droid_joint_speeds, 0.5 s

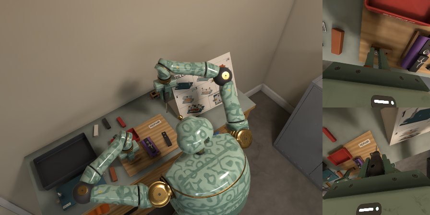R joints 149 17 -104 77 -92 123 -151, 512 -75 249, 0 1 -100, -24 -97 -1, 33. L joints 130 61 -102 133 -110 108 35, 405 241 47, 1 0 -100, -2 -100 0, 13. Torso joints 190. Base. Camera -222 366 1269, 53 -29 -79, -55 -83 -6

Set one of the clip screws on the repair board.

[0.00, 0.00, 0.00, 0.00, 0.00, 0.00, 0.00, 1.00, -0.03, 0.00, -0.01, 0.02, -0.02, -0.02, 0.02, 0.92, 0.000, 0.000, 0.000, 0.000]
